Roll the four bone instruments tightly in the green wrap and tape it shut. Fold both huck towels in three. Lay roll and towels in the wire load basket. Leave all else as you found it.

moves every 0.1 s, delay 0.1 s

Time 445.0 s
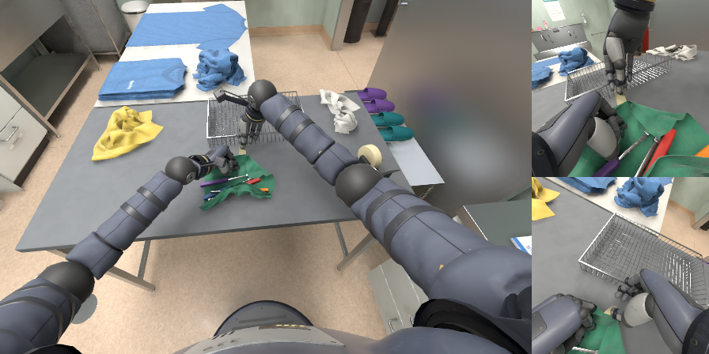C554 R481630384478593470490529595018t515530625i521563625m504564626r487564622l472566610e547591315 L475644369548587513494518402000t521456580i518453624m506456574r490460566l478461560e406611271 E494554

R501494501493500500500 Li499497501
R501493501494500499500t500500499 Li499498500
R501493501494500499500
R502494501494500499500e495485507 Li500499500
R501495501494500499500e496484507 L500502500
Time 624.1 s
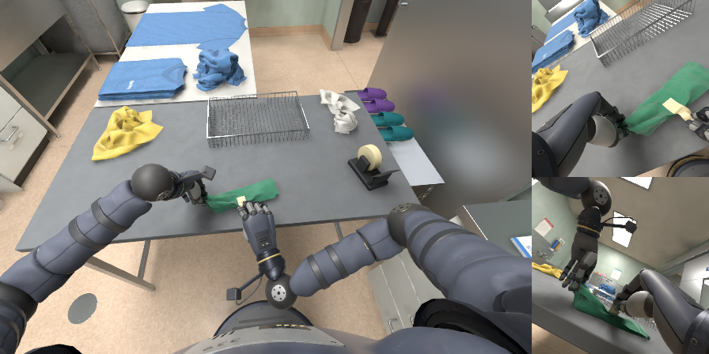C554 R484633324460544580491411545000t512543625i519549625m503550627r488547622l473549609e576606300 L455636334519597486514483402000t516463624i521447626m504452625r487453622l472451610e390603263 E494554

L500495501497500498500
R500499499 L500496501497500498500
R500499499 L500497501497500498500
L500497501498500498500
L499497500498500499500
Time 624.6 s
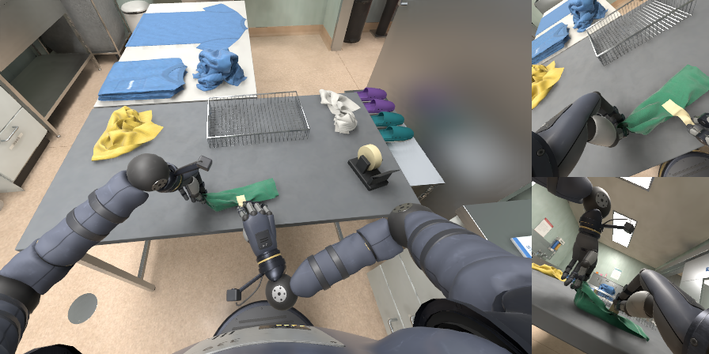C554 R484633323460544580491411545000t512543625i519549625m503550627r488547622l473549609e576606300 L455635334523595481513477403000t516463624i521447626m504452625r487453622l472451610e391603265 E494554

L499498500
hold
hold
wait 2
R500499500 L501499500499499499500
L501497501497499498500
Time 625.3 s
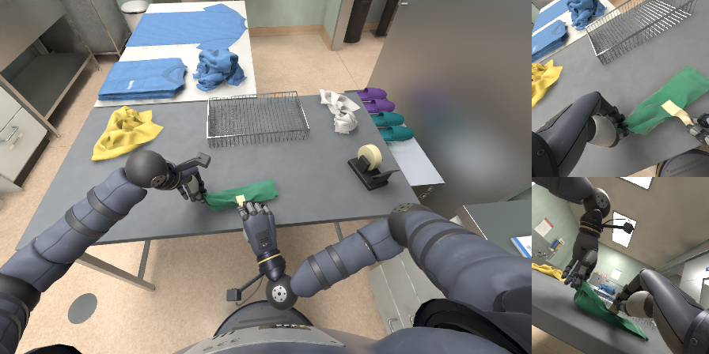C554 R484633323460544580491411545000t512543625i519549625m503550627r488547622l473549609e576606300 L455634334523595479513476404000t516463624i521447626m504452625r487453622l472451610e391602265 E494554

R500499500 L500496502495499498500
R500499500 L500495503493499498500
R500498500500501499500 L500495503493499497500
R501498500 L500494503493500497500
R500498499 L500494502493500497500
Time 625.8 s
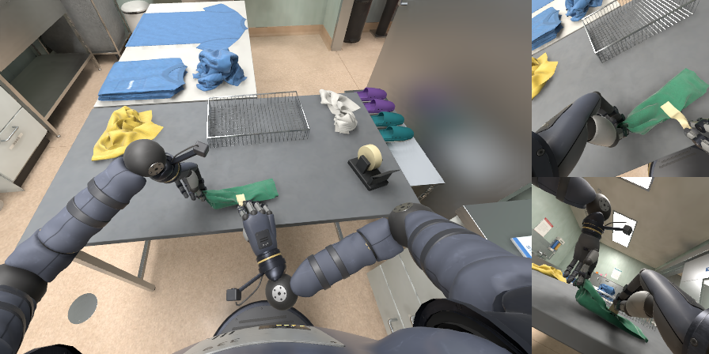C554 R484632324461545581491411545000t512543625i519549625m503550627r488547622l473549609e576606300 L455632335528591469514465407000t516463624i521447626m504452625r487453622l472451610e392601270 E494554

R500498499500501500500 L501494502493499497500
R500498500 L501495502493499497500
R500498500500501500500 L500495503493499497500
L500494503493499498500
R500499500500501499500 L501494502493499498500
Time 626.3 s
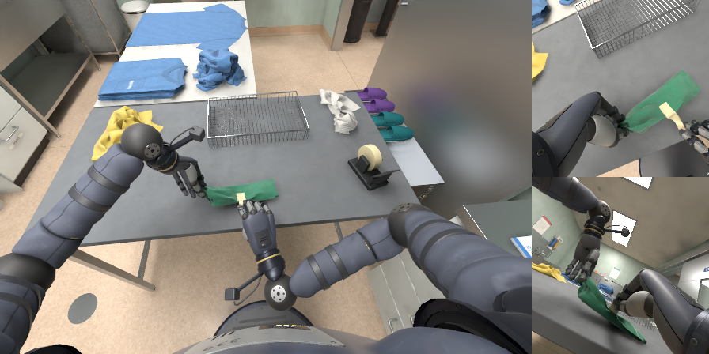C554 R484631324462545581491411545000t512543625i519549625m503550627r488547622l473549609e576606300 L456629336534584458512452413000t516463624i521447626m504452625r487453622l472451610e395600275 E494554

R500498500e498498503 L501494502493499497500
R500498500 L501494502493499497500
R500498501500501500500 L500494503493499497500
L500494503493499498500
R500499500500501499500 L501494503493499498500
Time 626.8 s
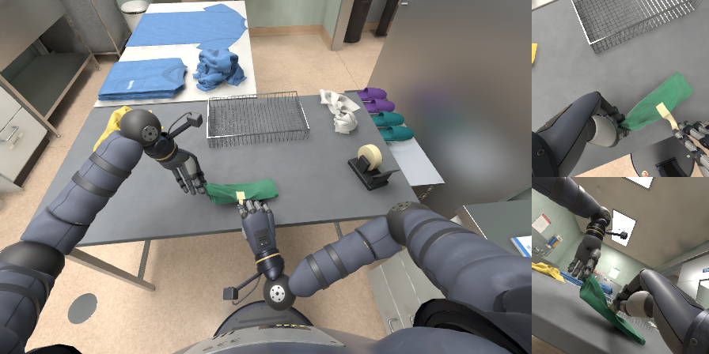C554 R484630324464545582491411545000t512543625i519549625m503550627r488547622l473549609e575606301 L456626337538577449511441420000t516463624i521447626m504452625r487453622l472451610e397599278 E494554

R500499500 L501494502494498497500
R500498500 L501494502494499497500e500494507
R500498501500501500500 L501495502494499498500e499491508
L500496502496499499500e498491506
L500497501497500499500e497493504
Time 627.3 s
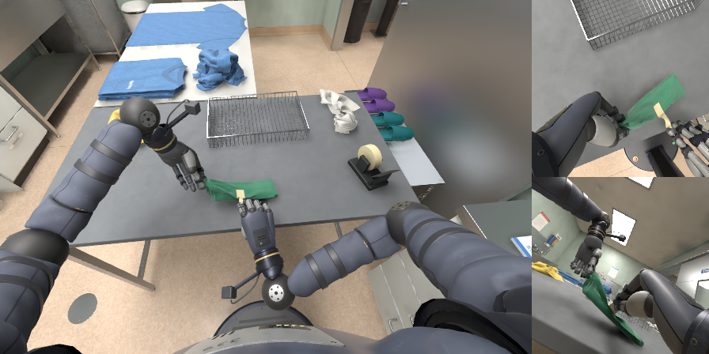C554 R484629324465545582491411545000t512543625i519549625m503550627r488547622l473549609e575606301 L457622338543568441510431428000t516463624i521447626m504452625r487453622l472451610e398596283 E494554

hold
hold
hold
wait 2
R501500499
R501501498500499500500
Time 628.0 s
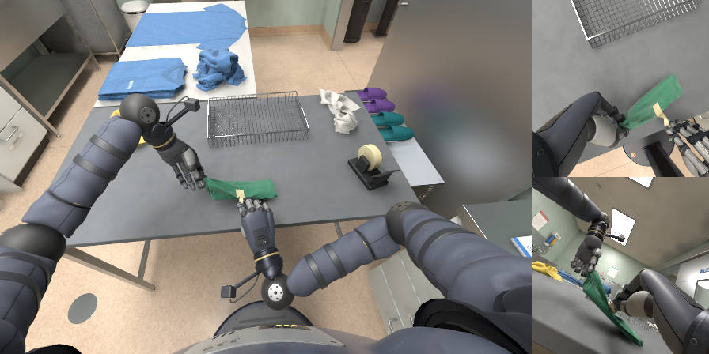C554 R484629324465545582491411545000t512543625i519549625m503550627r488547622l473549609e575606301 L457622338543567439510430430000t516463624i521447626m504452625r487453622l472451610e398595284 E494554

R500503497499498500500
R500504497499498501500
R500504497499498501500
R500504497499498501500
R500504497499498501500
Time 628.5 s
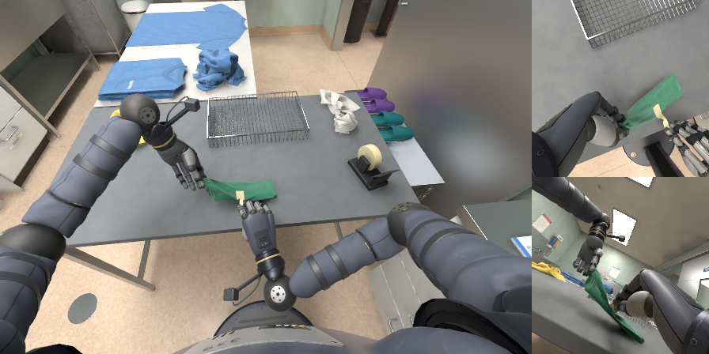C554 R484631323462546580491412546000t512543625i519549625m503550627r488547622l473549609e576606301 L457622338543567439510430430000t516463624i521447626m504452625r487453622l472451610e398595284 E494554

R500504497499498501500
R499504497499498501500
R499504498499498501500
R499504498498498501500
R500504498498498500500
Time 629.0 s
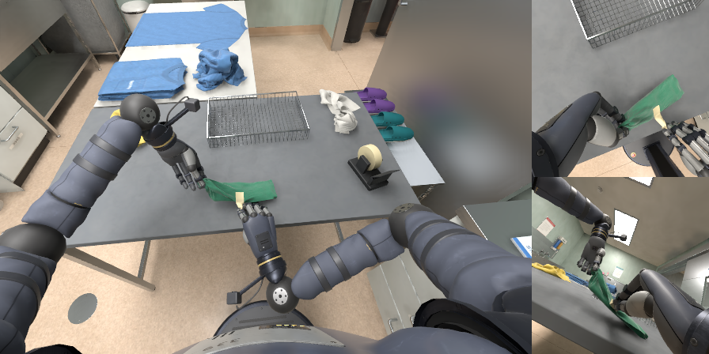C554 R484633322458546578491412547000t512543625i519549625m503550627r488547622l473549609e577606300 L457622338543567439510430430000t516463624i521447626m504452625r487453622l472451610e398595284 E494554

R500504498498498500500
R500504499498498501500
R499505499
R499504499499499501500
R499503499499499500500
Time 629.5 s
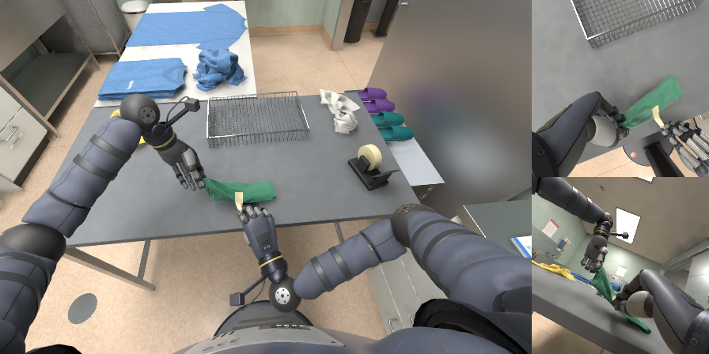C554 R483636321455548575490414550000t511543625i519548625m503550627r488547622l473549609e577606300 L457622338543567439510430430000t516463624i521447626m504452625r487453622l472451610e398595284 E494554

R500502499499499500500
hold
hold
hold
hold
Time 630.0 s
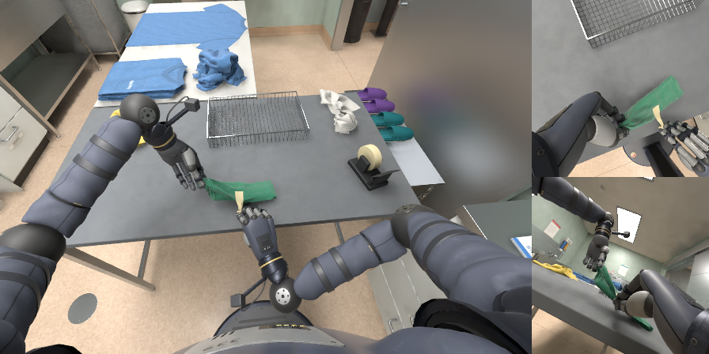C554 R483636321454549574490414550000t511544625i519548625m503550627r488547622l473549609e578606300 L457622338543567439510430430000t516463624i521447626m504452625r487453622l472451610e398595284 E494554

hold
hold
hold
R500500500
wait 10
R500500500500499500500 L501499500500499499500
R500500501500499501500e499497504 L501497500
R499500501499499501500 L501496500499499499500
R499500501499499501500 L501495500500498499500
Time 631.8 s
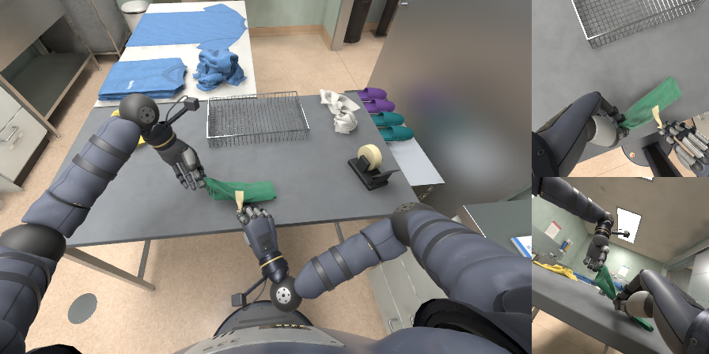C554 R483636321453549573490414551000t511544625i519548625m503550627r488547622l473549609e578605301 L457621338545566440510429430000t516463624i521447626m504452625r487453622l472451610e398595284 E494554

R500500502499498501500 L502494500500498498500e497497500
L502494500500498498500e495494501
R500500501499499501500 L502495501500498498500e495493501
R499501502499498501500 L502495501e496494501
R499501503 L501494500500498498500e497496500
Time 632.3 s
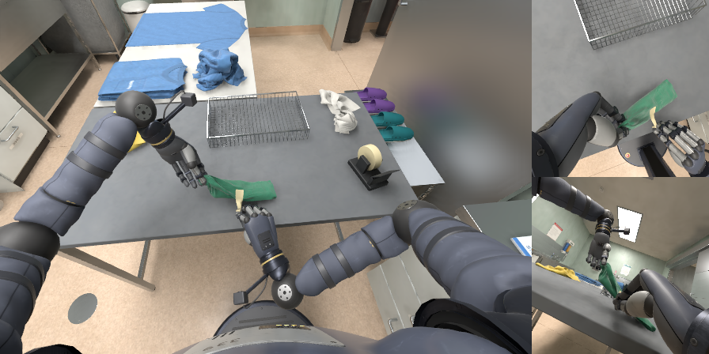C554 R482637322450549571490415552000t511544625i519548625m503549626r488547622l473549609e579604302 L459618339549565441510429430000t516463624i521447626m504452625r487453622l472451610e396592284 E494554

R499501502500499501500 L501494500500498498500
R499501502500498501500 L502495500500498498500
R499501502 L503495500
R500502503499499501500 L503495500500499498500
R499502504499498501500 L502495501500498498500
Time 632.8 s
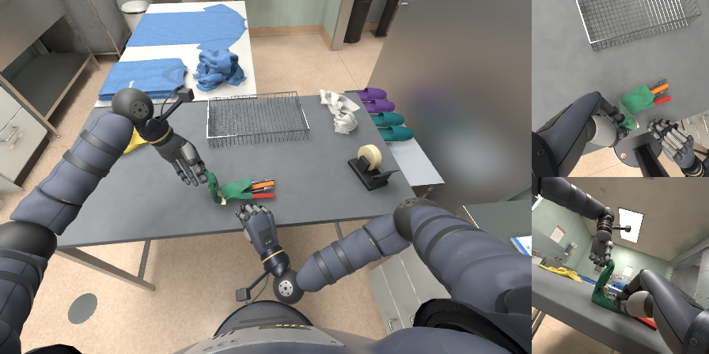C554 R482638323447549570490415552000t511544625i519548625m503549626r488547622l473549609e579603302 L460615339553563443510429430000t516463624i521447626m504452625r487453622l472451610e395592284 E494554

R499502504500498501500t504501500i502501500m501501499r500504500l500502500 L502495500
Rt504499500i502502501l500504500 L502496500500499499500
R500501502t503499499m501501499 L502497500501499499500
R500501502500499501500t502500499i501502501 L501498500501499499500
Rt502501499
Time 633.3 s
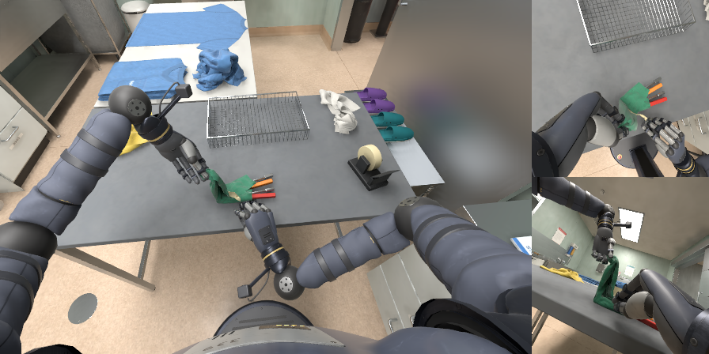C554 R481639325445548568490415552000t513542625i521551626m504551626r488550622l473553609e579603303 L461613339555563445510429430000t516463624i521447626m504452625r487453622l472451610e395592284 E494554

Rt502503499i500499500m500499500 L500499500
Rt501504499m500498499
Rt501504499
hold
hold
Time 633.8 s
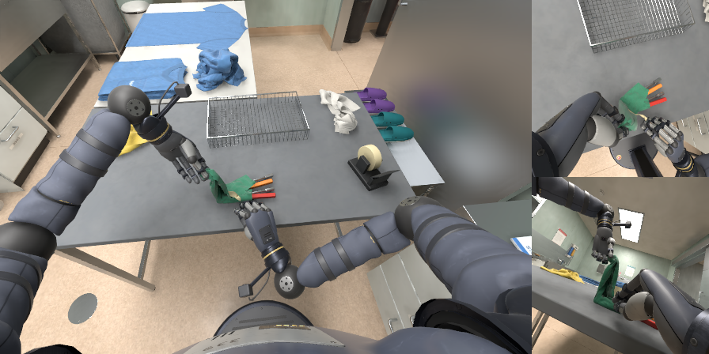C554 R481639325445548568490415552000t513542624i522551626m504551625r488550622l473553609e579603303 L461613339555562445510429430000t516463624i521447626m504452625r487453622l472451610e395592284 E494554

R499500500
R499500501500500499500
R499500502i500498499
R499500503
R499500504
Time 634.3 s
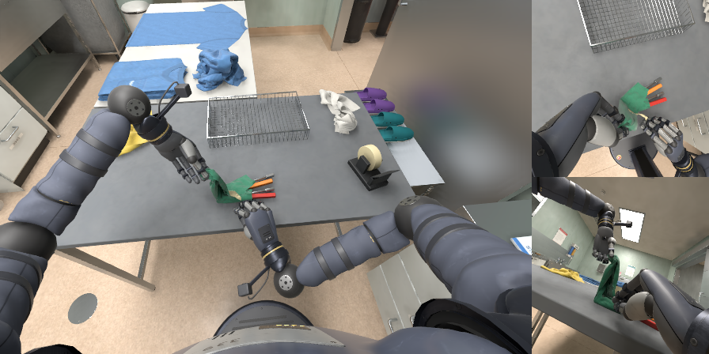C554 R481639325445549568489415552000t513542624i522551626m504551625r488550622l473553609e579603303 L461613339555562445510429430000t516463624i521447626m504452625r487453622l472451610e395592284 E494554

R499500504501500501500
R499500504t501504498
R499501504
R499500503t502511498i499492498m501493499r500496500l500496500
R499500503500499500500t503519495i498488496m501492498
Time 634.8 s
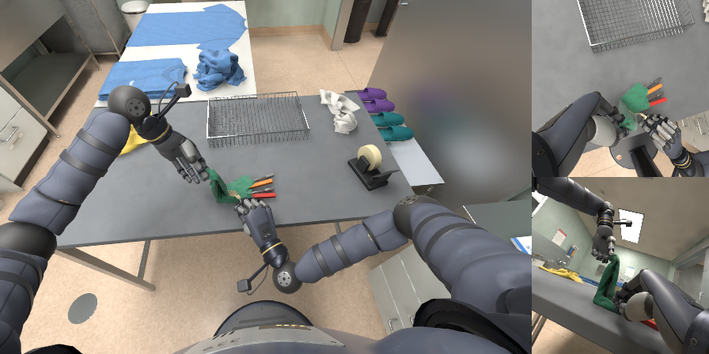C554 R480639328445547569490415551000t513543624i522550625m504550626r488550622l473552609e579602303 L461613339555562445510429430000t516463624i521447626m504452625r487453622l472451610e395592284 E494554

Rt504524492i498486494m501491496r500497500
R500501502
hold
Ri495490496
hold
hold
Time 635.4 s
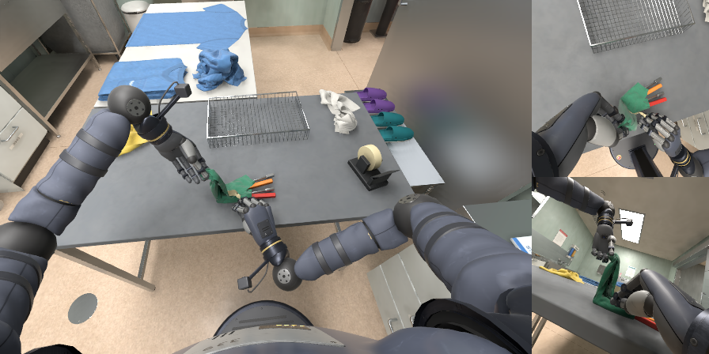C554 R480639329444548568490415551000t514549624i524547625m504550626r488547622l473549609e579602304 L461613339555562445510429430000t516463624i521447626m504452625r487453622l472451610e395592284 E494554

Rm501491496
Ri496489495
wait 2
R500500500501500501500i498488495
hold
R500500500500500500500
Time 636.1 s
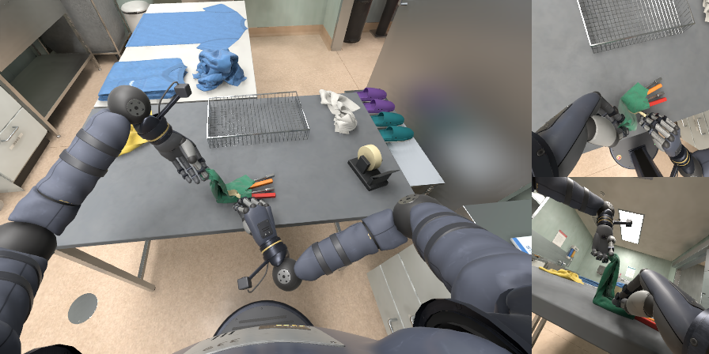C554 R480639329444546568490414550000t512549624i521548625m504551627r488547622l473549609e578602303 L461613339555562445510429430000t516463624i521447626m504452625r487453622l472451610e395592284 E494554

hold
hold
hold
hold
hold
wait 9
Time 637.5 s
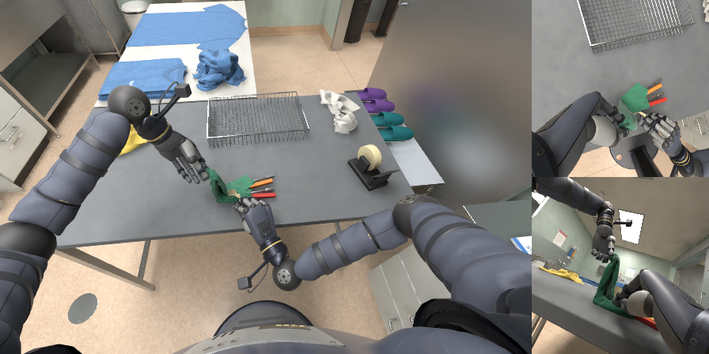C554 R480639329444547568490414551000t512549624i521548625m504551627r488547622l473549609e578602303 L461613339555562445510429430000t516463624i521447626m504452625r487453622l472451610e395592284 E494554

hold
hold
hold
hold
hold
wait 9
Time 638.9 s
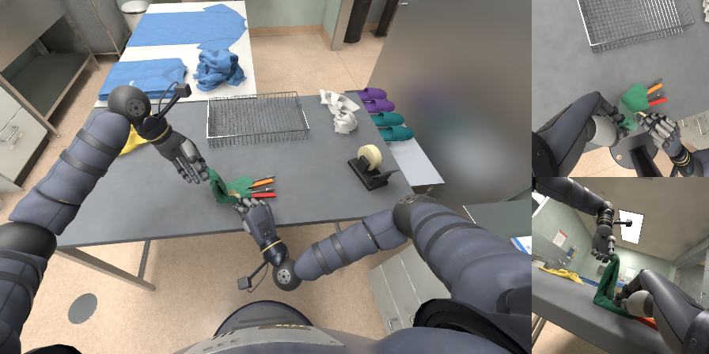C554 R480639329444547568490414551000t512549624i521548625m504551627r488547622l473549609e578602303 L461613339555562445510429430000t516463624i521447626m504452625r487453622l472451610e395592284 E494554

hold
hold
hold
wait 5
R501500497t504516493i499489495m500491495r500501500l499501501
R502500494t504504498i500499499m500499497r499507501l498507501
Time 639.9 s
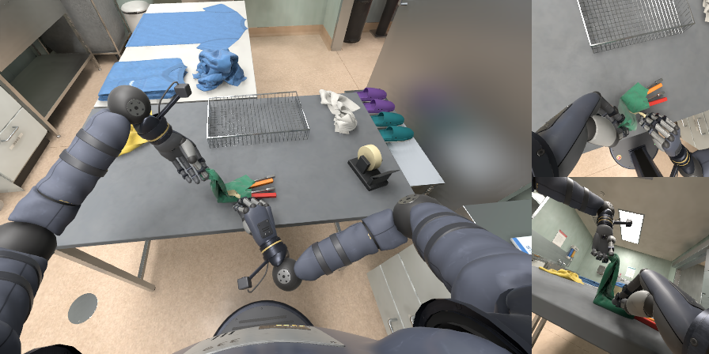C554 R480639328444547568490414551000t513549624i522548625m504551627r488547622l472549609e579602303 L461613339555562445510429430000t516463624i521447626m504452625r487453622l472451610e395592284 E494554

R503500491500501500500t503487501i500512501m500511498r500513501l499515501
R504499489t502478502i499517501m500515499r500515500l500518500e500502499
R504498489500501500500t502478502l501511500
R503498490500502499500t502485501i499511500m500507500r500508499l501507499
R502497490500503498500r500505500
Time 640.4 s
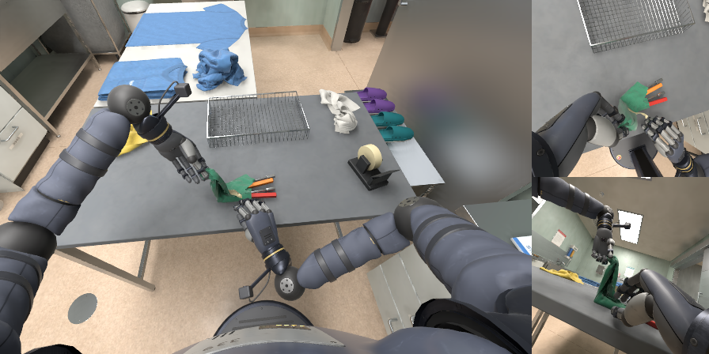C554 R482638323446547570491414551021t515529625i522564625m504566626r487564622l472567610e579603302 L461613339555562445510429430000t516463624i521447626m504452625r487453622l472451610e395592284 E494554

R501495490499503498500
R501494490498503498500t500499500r500502500
R501493490498503498500
R500494491499503498500
R500495493499502498500
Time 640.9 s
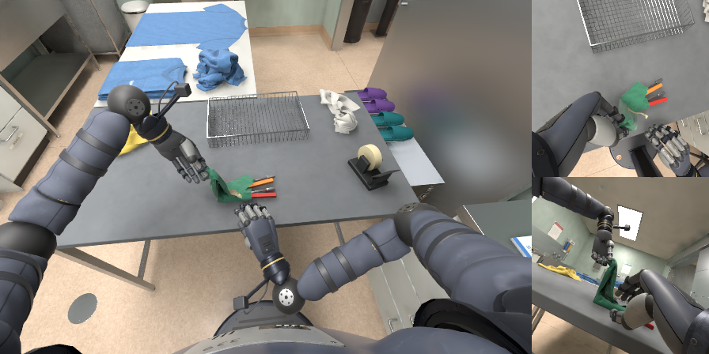C554 R483635318452551571490416553025t515527625i521567625m504566625r487567622l472569609e579606300 L461613339555562445510429430000t516463624i521447626m504452625r487453622l472451610e395592284 E494554

R500496494499502498500
R501497496
R500498497
hold
hold
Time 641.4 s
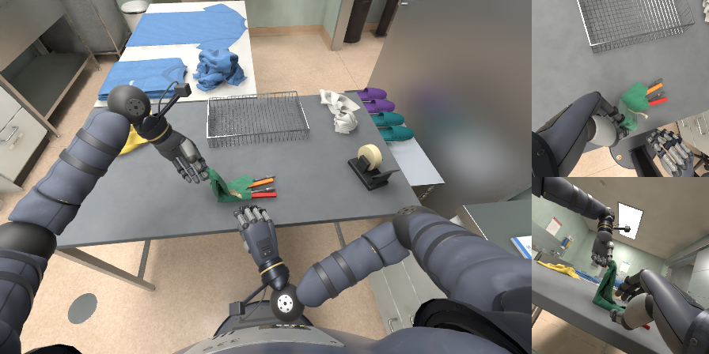C554 R483634316454553572490417554025t515527625i521567625m504566625r487567622l472569609e578606299 L461613339555562445510429430000t516463624i521447626m504452625r487453622l472451610e395592284 E494554

hold
L497501499501501501500
L493502498503501502500
L488503497506501502500
L486504497508502503500
L485505496508503504500
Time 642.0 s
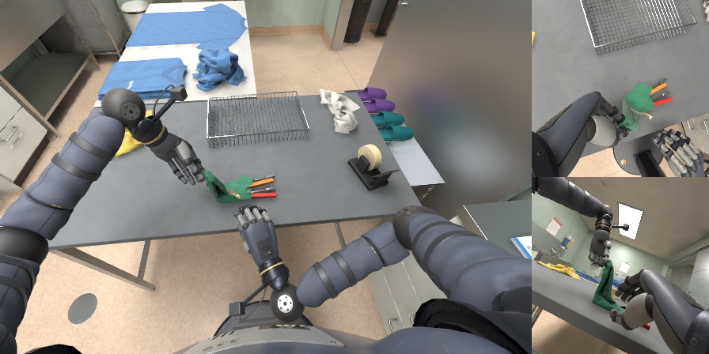C554 R483634316454553572490417554025t515527625i521567625m504566625r487567622l472569609e578606299 L456615338552569449511435424000t516463624i521447626m504452625r487453622l472451610e392592280 E494554

L486506496508502504500
L487507496507502503500
L487507496507502504500
L487508496508502504500
L488508496508502504500
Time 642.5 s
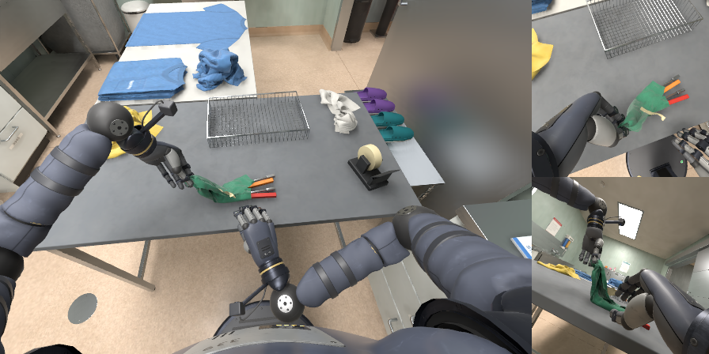C554 R483634316454553572490417554025t515527625i521567625m504566625r487567622l472569609e579606299 L449619337544579458512448415000t516463624i521447626m504452625r487453622l472451610e385591272 E494554

L488509496507502504500
L488510496507502505500
L489510495508502505500
L490510495508501504500
L491510496507501504500
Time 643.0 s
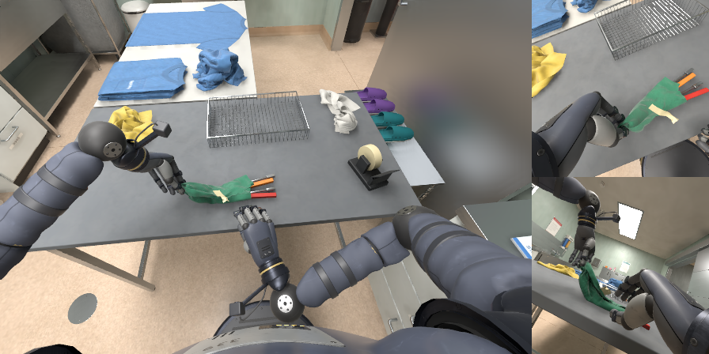C554 R483634316454553572490417554025t515527625i521567625m504566625r487567622l472569609e578606299 L442624335536588468513462409000t516462624i521447626m504452625r487453622l472451610e380591264 E494554

L492510496507501504500
L492511496508501505500
L493511496508501505500
L493511496508501504500
L494511497508501504500
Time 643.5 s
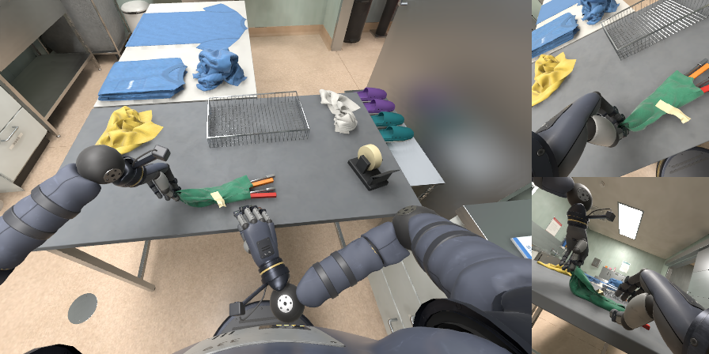C554 R483634316454553572490417554025t515527625i521567625m504566625r487567622l472569609e578606299 L438631333528594481514476404000t516462624i521447626m504452625r487453622l472451610e377591256 E494554

L494511497508500505500
L495511497507500505500
L496511497507501505500
L497510497507501505500
L498509497507500504500
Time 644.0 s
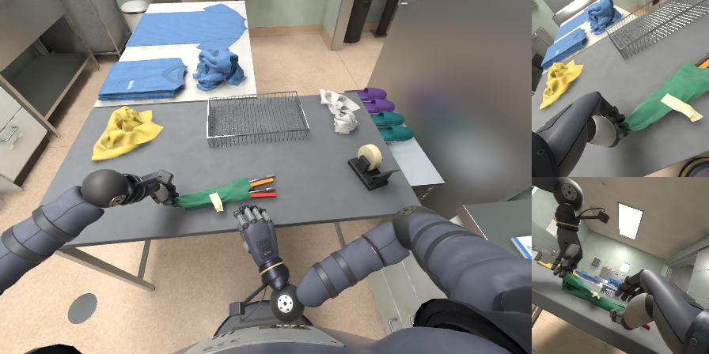C554 R483634316454553572490417554025t515527625i521567625m504566625r487567622l472569609e579606299 L435637332519598494514491401000t516462624i521447626m504451625r487453622l472451610e375591249 E494554

L498508497506500504500
L499507498505500503500
L500505499504500502500i498518492
hold
hold
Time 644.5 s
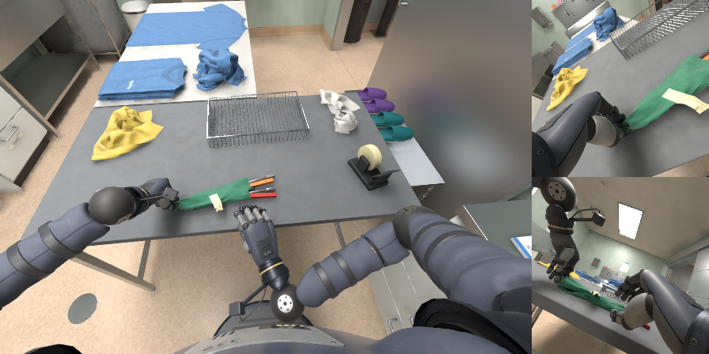C554 R483634316454553572490417554025t515527625i521567625m504566625r487567622l472569609e578606299 L434640331514599502514500401000t517462624i525448626m504452625r487453622l472451610e376592246 E494554

Li494517493
hold
hold
Lt502474489
hold
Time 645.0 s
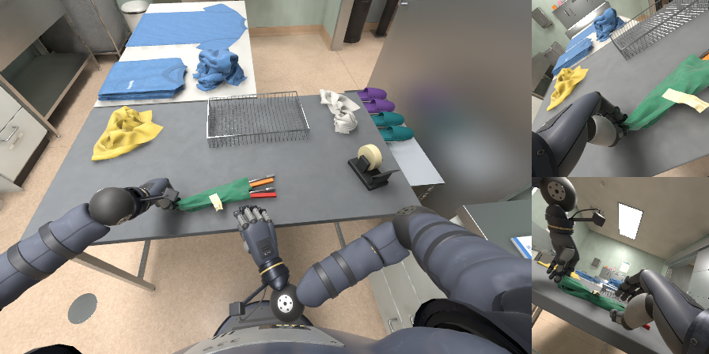C554 R483634316454553572490417554025t515527625i521567625m504566625r487567622l472569609e578606299 L434640332514599502514500401000t516461624i528449626m504452625r487453622l472451610e376592246 E494554

R499500500t500501500i500499500m500499500r500498500l500498500
R497500500500500499500 Lm500507497
R494500500501500498500e493500503
R491500499503499498500i500499500e490500504
R490500498503498497500
R489500498503499497500
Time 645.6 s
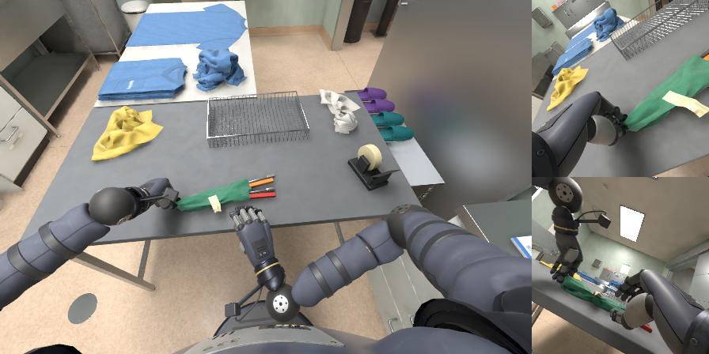C554 R480634316455552573486415552023t515528625i521565625m504566625r487566622l472568609e575607300 L434640332514599502514500401000t515459624i528450626m503453625r487453622l472451610e376592246 E494554

R490500499503499498500
R490500500503498498500
R490501502503498498500
R490501504503499498500
R491501506503500499500
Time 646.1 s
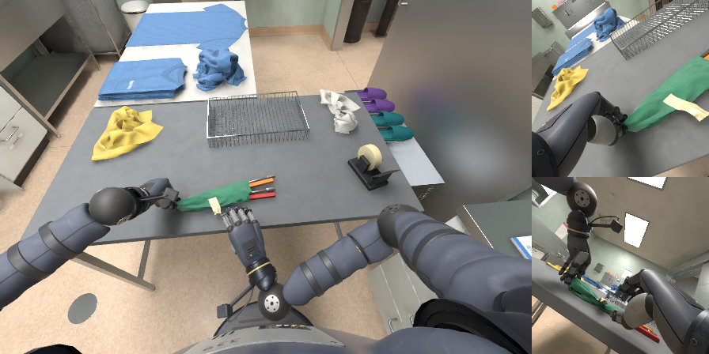C554 R474635316455549574481413546023t515528625i521565625m504566625r487566622l472568609e570607301 L434640332514599502514500401000t515459624i528450626m503453625r487453622l472451610e376592246 E494554

R492501507503501499500
R492501508502501499500
R492502509502500499500e492497505
R493502511
R494501511
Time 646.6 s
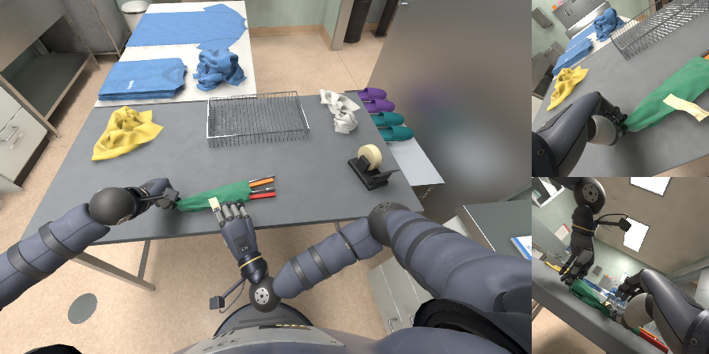C554 R470635321456547577480412543023t515528625i521565625m504566625r487566622l472568609e566607302 L434640332514599502514500401000t515459624i528450626m503453625r487453622l472451610e376592246 E494554

R495500511
R496500510
R496500508
R497500506
R498500504
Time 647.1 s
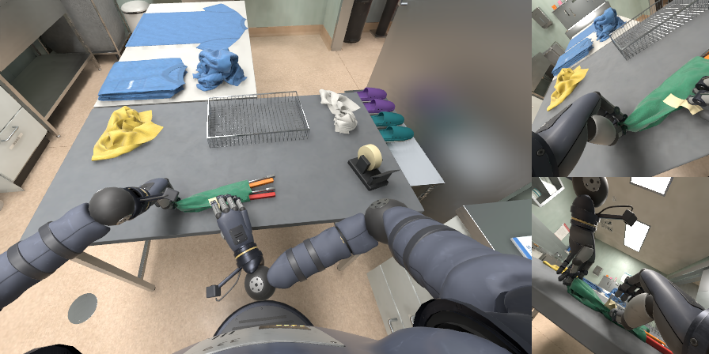C554 R467635326456547577480412543023t515528625i521565625m504566625r487566622l472568609e565606303 L434640332514599502514500401000t515459624i528450626m503453625r487453622l472451610e376592246 E494554

hold
R500500501
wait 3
Rt500502500i500499500m500498500r500498500l500498500 L499500500
R501500499t500506500i500496500m500495500r500495500l500495500 L499500500500500501500t503481492i492511495m501502498r500497500l499497500
Rm500495500r500495500 Lt501497498i493499499m500491500r500490500l499488501
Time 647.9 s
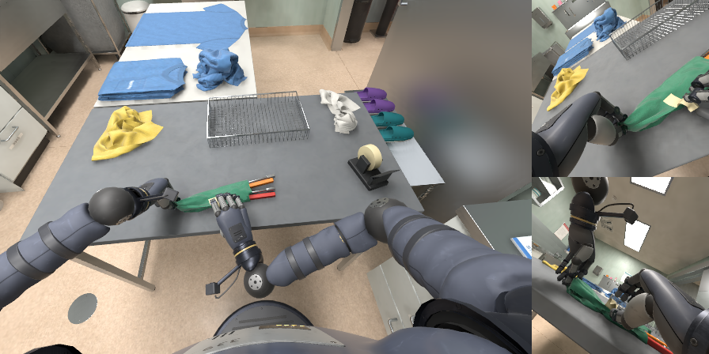C554 R467635327456547577480412543019t515530625i521564625m504564626r487564622l472566609e565606303 L434640332514599502514500401000t514459624i527449626m503453625r487453622l472451610e376592246 E494554

Rt500505500i500496500m500494500r500495500l501495500 Lt501513501i495487500m501479502r499481500l499481501
Rt500505500i500496500m500494500r500495500l501495500 Lt502519501i497485499m501485500r500478501l501481500
Rt500505500i500496500m500494500r500495500l500495500 Lt502520501i498484498m502484499r500487500
Rt499505500i500495500m500494500r500495500l500495500 Lt500509500i499491499m501493499r501494499l501494499
Rt499505500i500495500m500494500r500495500l500495500 Li499497500m500496500
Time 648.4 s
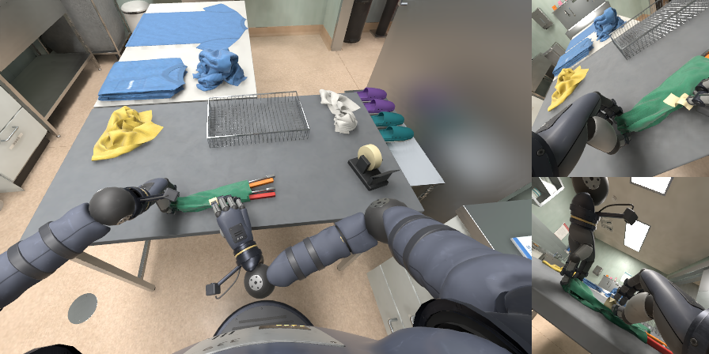C554 R467636327456547577480412543005t516537625i521558625m504555626r487556622l472558609e565606303 L434640332513599502514500401030t516476624i521431625m504432625r487431622l472429610e376592246 E494554

Rt500505500i500495500m500494500r500495500l500495500 Lt499499500
Rt500506500i500495500m500494500r500494500l500495500 Li500501500m499501500
Rt500506500i500495500r500494500l500495500 Lt500499500
Rt500506499i500494499m500497499
Rt500505499i500497499
